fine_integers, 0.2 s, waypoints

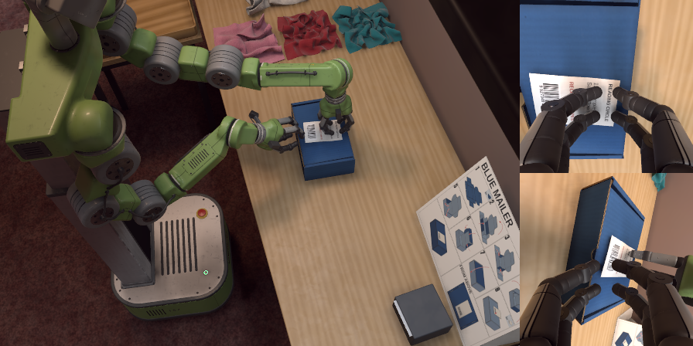R 533 23 882, 70 28 -66, 61 25 75, 14, tips 18 -15 146, 18 15 147, -18 15 147, -18 -16 147. L 663 52 858, 3 0 -100, 100 2 2, 12, tips 18 15 146, 18 -13 146, -18 -16 146, -18 14 146. Base. Camera 455 -977 2398, -2 50 -86, 99 -11 -9
53251,2257,88193,13926,20815,9385,1390,1829,-1500,14642,1842,1490,14666,-1842,1503,14694,-1842,-1554,14698,66320,5156,85788,21834,22310,242,1233,1836,1497,14624,1842,-1336,14615,-1842,-1584,14637,-1842,1443,14631,0,0,0

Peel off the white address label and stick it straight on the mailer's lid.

51816,-2604,88874,14064,19684,9750,1384,1831,-1550,14717,1842,1462,14683,-1842,1491,14698,-1842,-1567,14667,66063,5189,85012,21473,22768,161,1283,1836,1379,14590,1842,-1531,14625,-1842,-1488,14688,-1842,1895,14787,-10,1,3
